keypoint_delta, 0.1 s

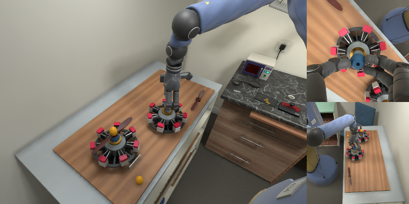R 89 525 588, -2 100 1, 9 2 -100, 30, tips 0 -28 159, 15 25 160, -15 24 160. Base. Camera 672, 3 66 75, 100 -4 0

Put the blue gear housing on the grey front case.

R500505500502501486499501515t500506498i500495498m500496498 B500500500
